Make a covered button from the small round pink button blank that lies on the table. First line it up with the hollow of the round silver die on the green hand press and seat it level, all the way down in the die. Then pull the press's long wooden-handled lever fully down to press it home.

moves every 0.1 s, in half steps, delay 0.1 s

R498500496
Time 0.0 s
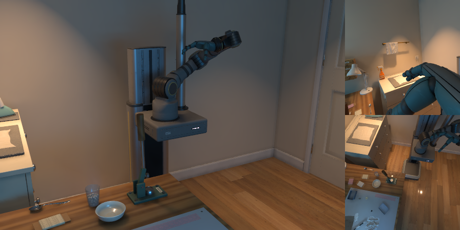C516 R525533597455552428411471535080t513490603i518589604m503590605e535549686

Rm500499500
Ri498500500m500484499
Ri496500500m500463488
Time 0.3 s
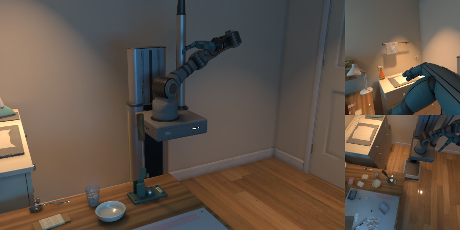C516 R525533597455552428411471535080t513490603i517589604m503586605e535549686

Ri496500500m501453468
Ri497500500m502464463
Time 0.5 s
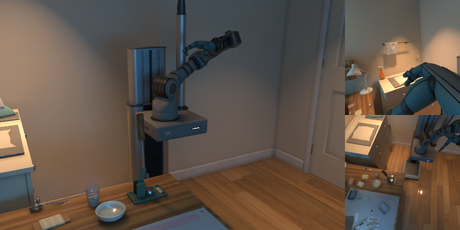C516 R525533597455552428411471535069t513490603i515589604m504553593e535549686

Rm501483472
hold
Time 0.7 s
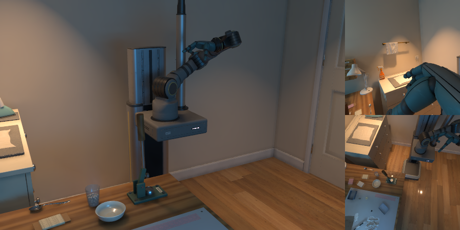C516 R525533597455552428411471535061t513490603i513589604m505538569e535549686

Rm500498494
Rm500500496
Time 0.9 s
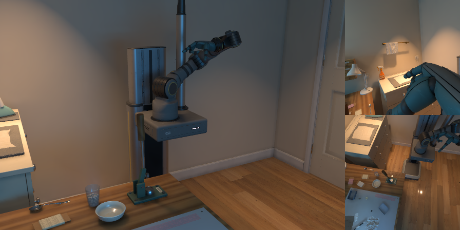C516 R525533597455552428411471535060t513489603i513589604m505536565e535549686

Re506508499
Re516522496
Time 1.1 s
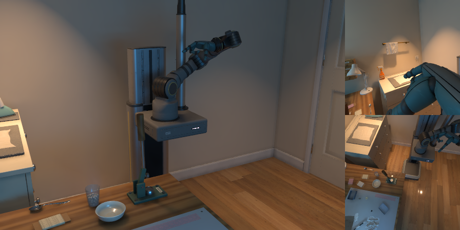C516 R525533597455552428411471535060t513489603i513589604m505537563e535549686

Re524534494
R497502495504498503500t500506501i500495501
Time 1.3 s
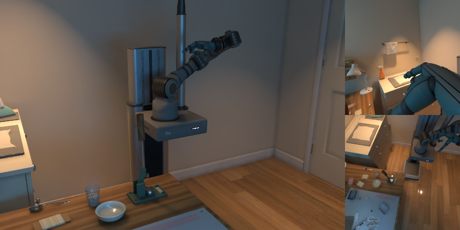C516 R524533597454552428411471536061t513489603i513589604m505537563e537551686

R495506489508492507500t500511501i500489501
R490512480516486514500t500512501i500488501
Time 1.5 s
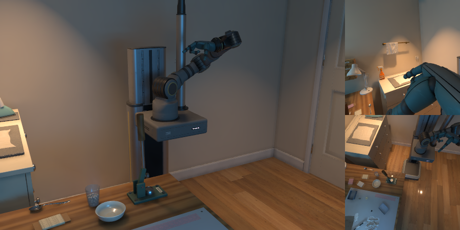C516 R524533596455553428411470534052t513495604i513583605m505537563e538553686

R486518471523480522500t500513500i500487500
R483522466527476527500t500512500i500489500e492510515
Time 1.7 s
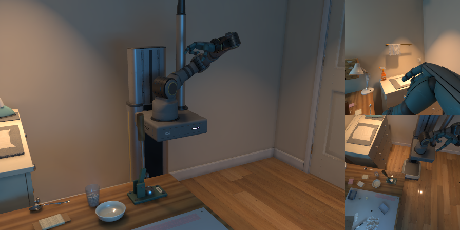C516 R523534595455554429411463528041t513502605i513575605m505537563e537553687

R481526463530474528500t500506500i500493500e501526515
R481526463531472529500t501521498i501479498m501500498e510540511
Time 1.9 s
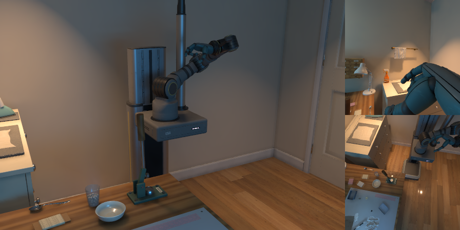C516 R522536592456557430413454518032t513509605i513569605m505537563e537554688

R481528463531472529500t500502500i500497500m501500500e512544510
R481526463529472530500t501515498i501486498m500500498e511544508
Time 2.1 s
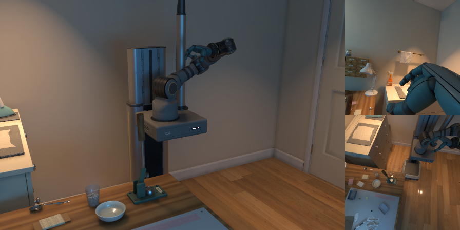C516 R521539589457559432416446507017t513518604i514559605m505537562e538557689

R481528463529472530500t499493500i499509500m500500501e506536508
R480528461529472530500e502526508
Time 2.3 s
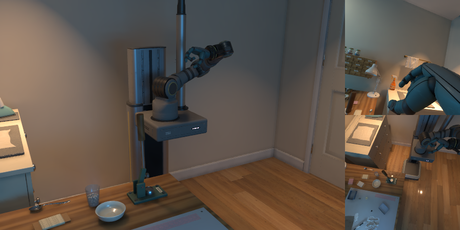C516 R519541586457561433421439496015t513520604i514558604m505537561e538561689

R480528461531472529500i499510501e502524508
R480530461530470528500e503524505
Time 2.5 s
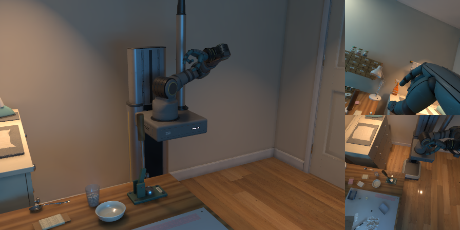C516 R518544583456563435427433484026t512512604i513567605m505537562e538563690

R479530463530470528500e504524503
R479530463530470528500e501514502
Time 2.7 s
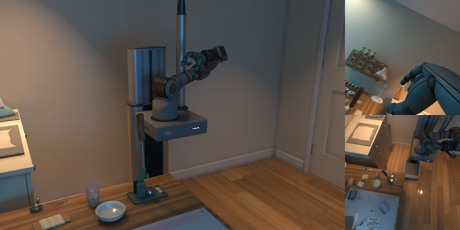C516 R516546580457565437435429472028t512511604i513568605m505537562e539565690

R478532462528472528500e501508502
R479532459530472528500e498492501
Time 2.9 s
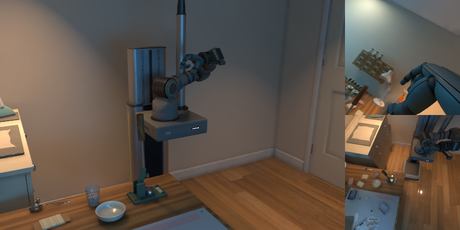C516 R514549577457566439443427461029t512511604i513568605m505537562e539566690

R478534457530470528500e495478498
R479534455531470527500e489458496
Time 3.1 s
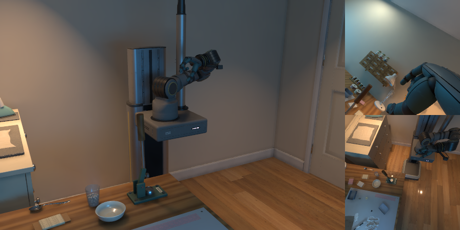C516 R513552574456568441453427451029t512511604i513568605m505537562e539564690

R478534453531468525500e484442495
R478536448531468522500
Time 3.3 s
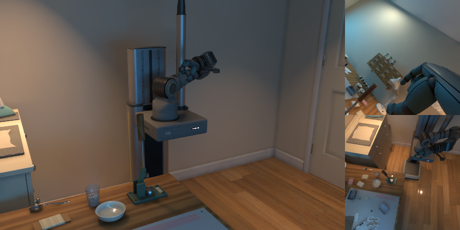C516 R511554571456570444463428441029t512511604i513568605m505537562e538560690

R476536440532468519500
R476538436534468519500
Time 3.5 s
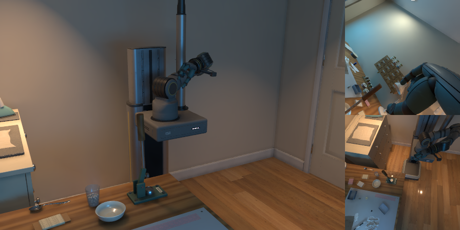C516 R509558566456572446473432431029t512511604i513568605m505537562e536553688

R475540434535466516500
R475542437533466517500
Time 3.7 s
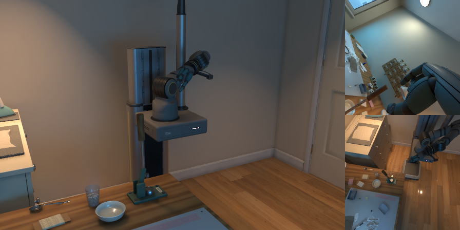C516 R508561561457575450483439423029t512511604i513568605m505537562e534545684

R473544442532464515500
R471548447531464516500
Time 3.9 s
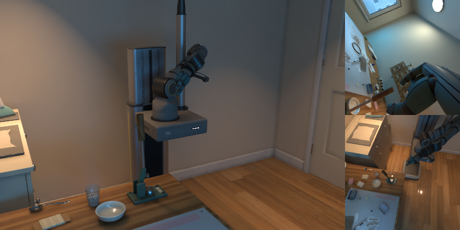C516 R506564556459578453494446416029t512511604i513568605m505537562e531536679

R469550453530462514500
R469550457528462515500
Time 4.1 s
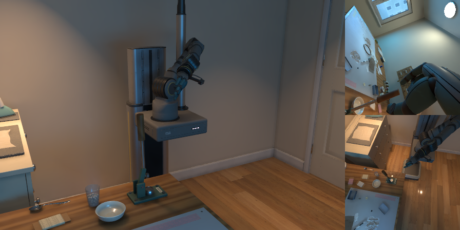C516 R503569552460580455505453412029t512511604i513568605m505537562e526529673

R469550462526460516500
R468550469524460517500
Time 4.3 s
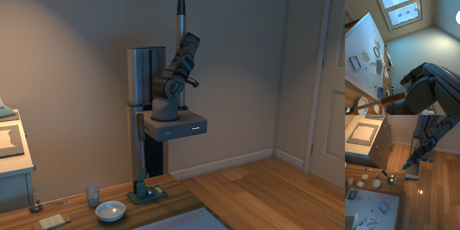C516 R501573549461582457517461410029t512511604i513568605m505537562e519522668

R467552479523458515500
R469550487521460514500
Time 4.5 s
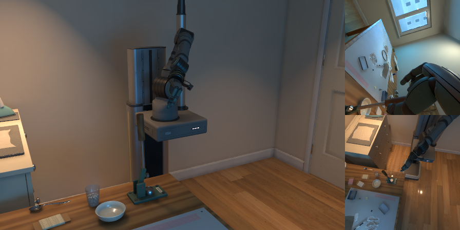C516 R499576548462582458526466410029t512511604i513568605m505537562e515519665

R473546491519464511500
R476540492516468510500
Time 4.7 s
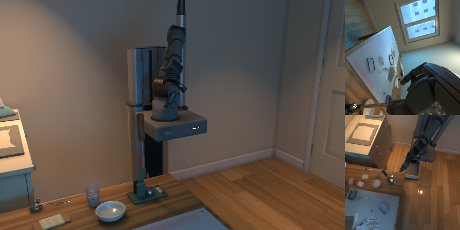C516 R496581547464584459540474412029t512511604i513568605m505537562e501514659

R478534493513472507500
R479532495511476508500
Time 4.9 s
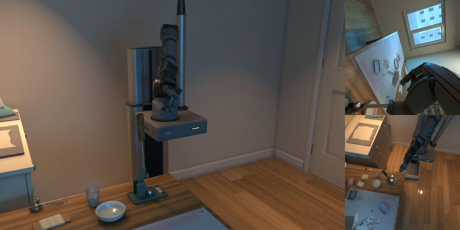C516 R494584546466585459548479415029t512511604i513568605m505537562e493513656

R482528496510478506500
R484526495509478504500
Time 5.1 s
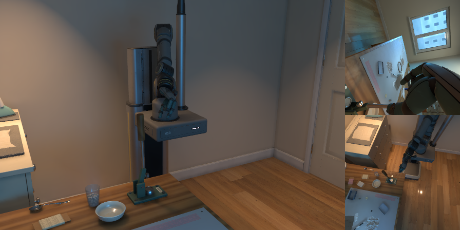C516 R493586546466585459554482418029t512511604i513568605m505537562e487513654

R483526493511476504500
R479530490510472502500
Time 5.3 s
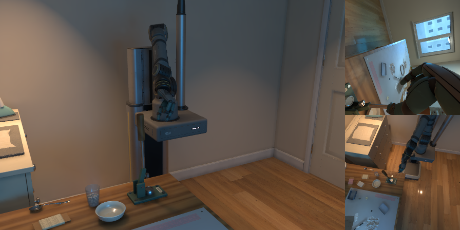C516 R491588546468585459560484421029t512511604i513568605m505537562e480513652

R478538487512470501500e384532462
R476544483512464501500
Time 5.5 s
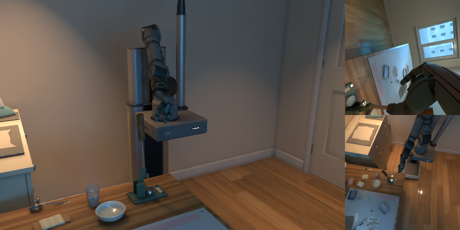C516 R490590545471586458566487426029t512511604i513568605m505537562e470516650

R474550480514460502500
R473554478513454503500
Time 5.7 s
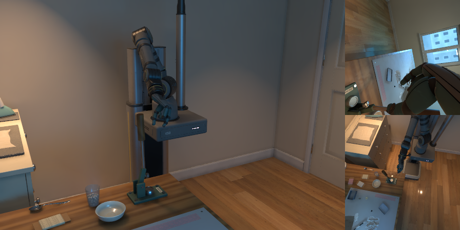C516 R488594543475588458574489433029t512511604i513568605m505537562e459521646

R470558477512450501500
R471558479507450501500
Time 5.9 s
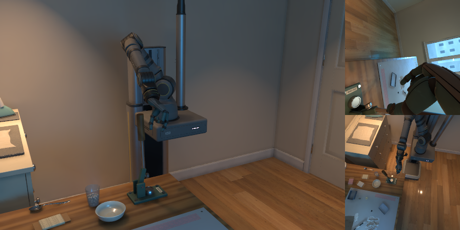C516 R486598541481589459582492444029t512511604i513568605m505537562e447530642

R469556480507450501500
R472552481505450502500
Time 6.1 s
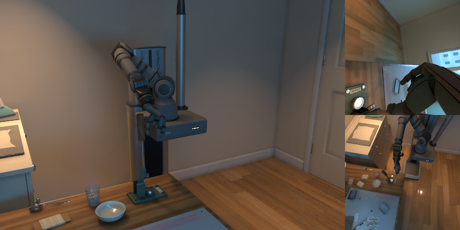C516 R483603540487590458590493456029t512511604i513568605m505537562e437541639

R473548482504450503500
R474548484501450502500e470586464
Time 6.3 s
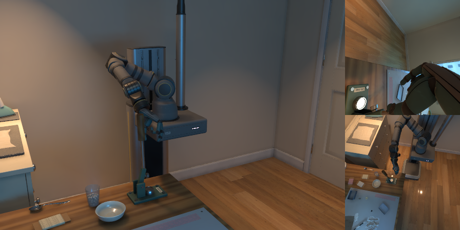C516 R481607538492590458595494469029t512511604i513568605m505537562e432551635

R475548486499450503500e486562460
R475546486499450503500e497542459
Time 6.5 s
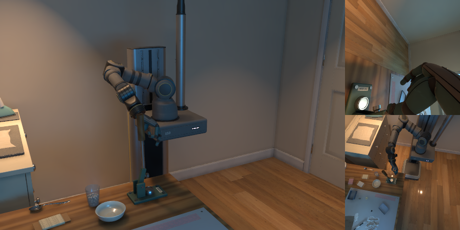C516 R479611537498590457598494483029t512511604i513568605m505537562e431557632

R475544486499448503500e505528453
R476544488497450504500e510518450
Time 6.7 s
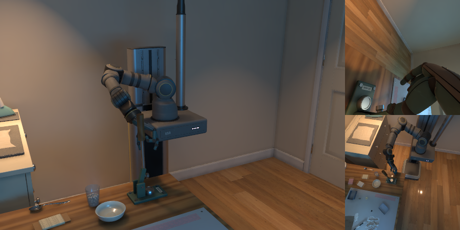C516 R477615536503590457600495498029t512511604i513568605m505537562e431561629

R476542488497450504500e516510447
R476542488497450504500e521508444
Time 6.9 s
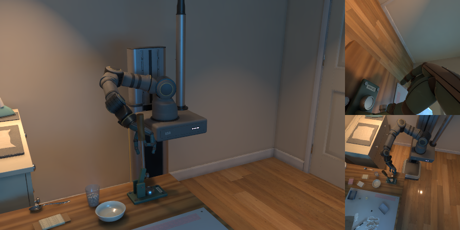C516 R475619535509590457599496512029t512511604i513568605m505537562e432562625

R476542488498450505500e526506440
R477538489498454505500e526508442
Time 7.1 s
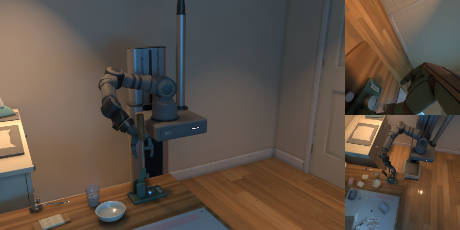C516 R473622534514590458596497526029t512511604i513568605m505537562e434562620

R480534492497458504500e527504448
R486528494497466504500e525504456
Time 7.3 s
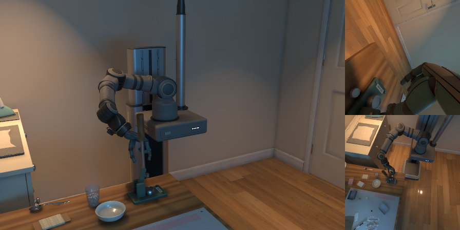C516 R471625533518590460592498538029t512511604i513568605m505537562e436563615

R488520495497474504500e520502465
R493512495499484503500e513504478
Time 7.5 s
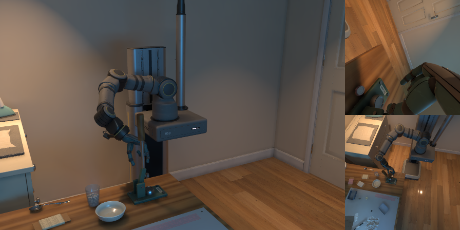C516 R470627533521590461589499546029t512511604i513568605m505537562e438563612

Re508500489
hold
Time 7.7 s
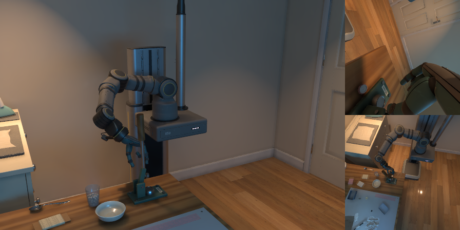C516 R470628533522590462587499549029t512511604i513568605m505537562e438564611

hold
hold
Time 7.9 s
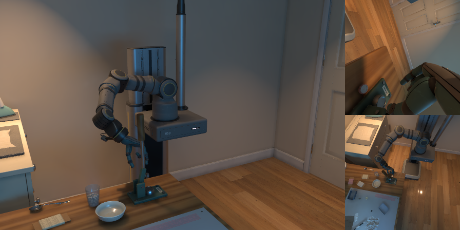C516 R470628533522590462587500549029t512511604i513568605m505537562e439563610

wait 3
R502498499
hold
hold
R502500499
hold
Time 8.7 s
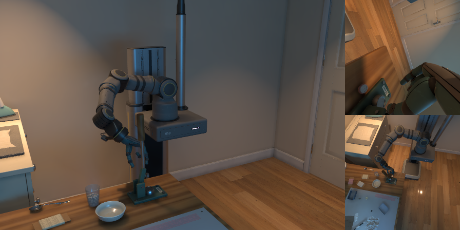C516 R470628533522590462587500549029t512511604i513568605m505537562e439563610

hold
R502518499
R503540501
R504566503e503520492
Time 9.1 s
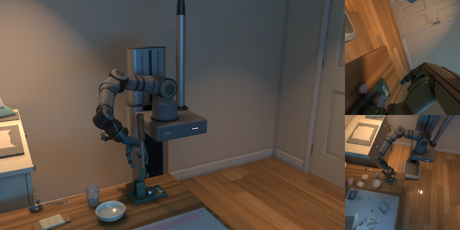C516 R470629533522590462587500549029t512511604i513568605m505537562e439565610

R502580504e504526487
R502582504e506526486
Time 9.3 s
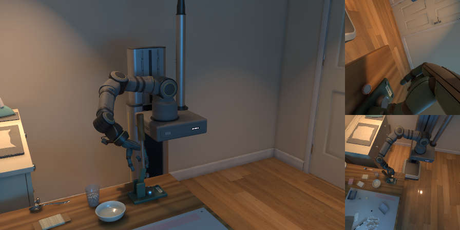C516 R470633533522590462587500549029t512511604i513568605m505537562e439566610

R502574504e503532492
R504558503498500501500
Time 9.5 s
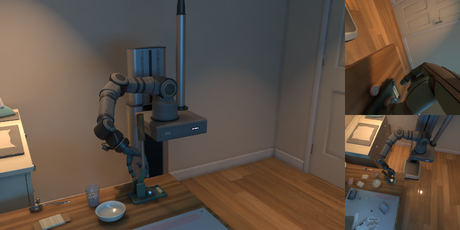C516 R470642533522590462587499549029t512511604i513568605m505537562e439569608

R502542504
R501524502
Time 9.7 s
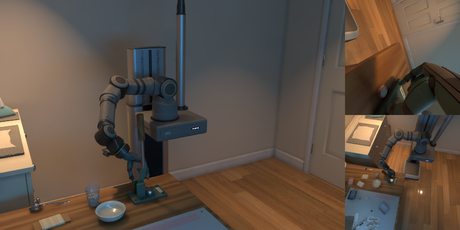C516 R471647533522590461587500549029t512511604i513568605m505537562e439572607

hold
hold
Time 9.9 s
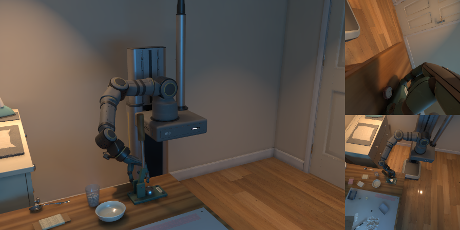C516 R471649534522589461587500549029t512511604i513568605m505537562e439572607

R502500499
hold
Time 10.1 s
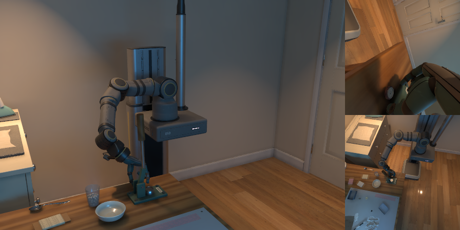C516 R471649534522589461587500549029t512511604i513568605m505537562e439572607

hold
R500502500
R500506500
R498510501503500501500
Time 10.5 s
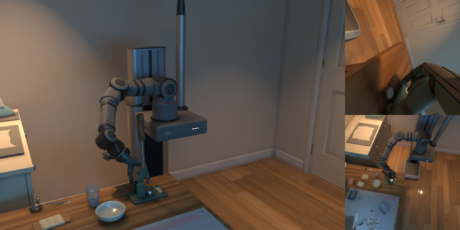C516 R471649534522589461587500549029t512511604i513568605m505537562e439573607

R498514501
R498514501
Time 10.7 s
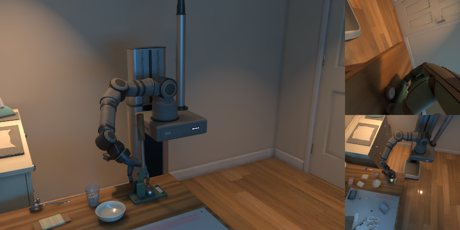C516 R470650534522590462587500549029t512511604i513568605m505537562e439573607

R500514500500500500500
R500512500
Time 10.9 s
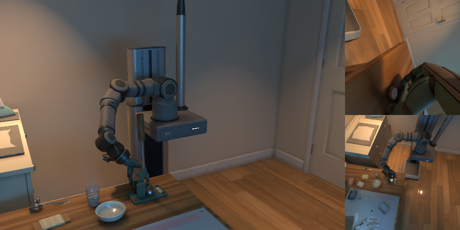C516 R470651534522590462587500549029t512511604i513568605m505537562e440574607

R500512500
R500512500
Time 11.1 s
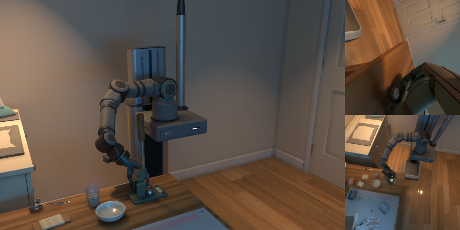C516 R470652534522590462587500549029t512511604i513568605m505537562e440575607

R502512499
R502500499
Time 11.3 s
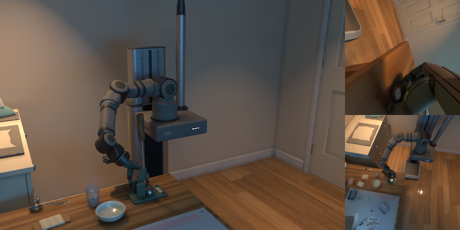C516 R470653534522590462587500549029t512511604i512568605m505537562e440575607

hold
Rt501500501
